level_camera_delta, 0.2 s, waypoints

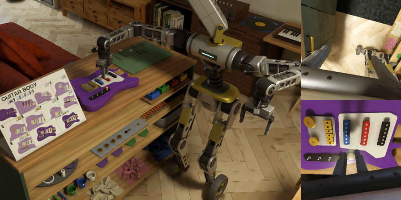R -223 1074 1714, 1 100 0, 44 -1 90, 21. L 499 954 1143, 0 100 0, -76 0 65, 110. Base. Camera 1189, 3 59 81, 100 -4 0

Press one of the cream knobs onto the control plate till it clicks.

R479504451500510501479 L500500500 B500500500
